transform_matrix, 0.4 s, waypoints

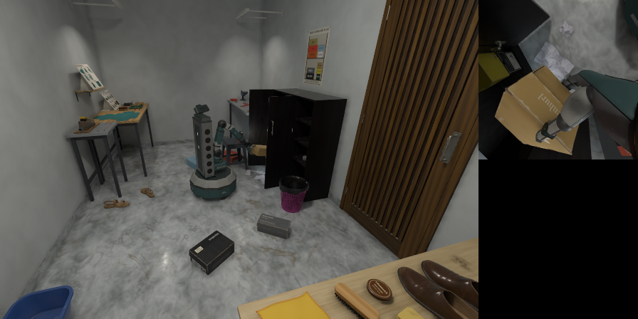R 581 -39 429, 98 5 -21, -20 -13 -97, 96, tips 15 -12 123, 21 106 122, 4 104 126. Base. Camera -953 -2169 1460, 48 78 -41, 85 -52 0
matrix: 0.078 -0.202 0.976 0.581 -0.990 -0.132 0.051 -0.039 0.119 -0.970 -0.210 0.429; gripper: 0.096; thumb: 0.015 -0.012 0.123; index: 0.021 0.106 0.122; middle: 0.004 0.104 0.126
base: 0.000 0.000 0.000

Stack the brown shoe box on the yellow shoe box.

matrix: 0.011 0.040 0.999 0.611 -0.991 -0.134 0.016 -0.056 0.134 -0.990 0.038 0.396; gripper: 0.086; thumb: 0.013 0.014 0.125; index: 0.020 0.078 0.126; middle: 0.006 0.075 0.125
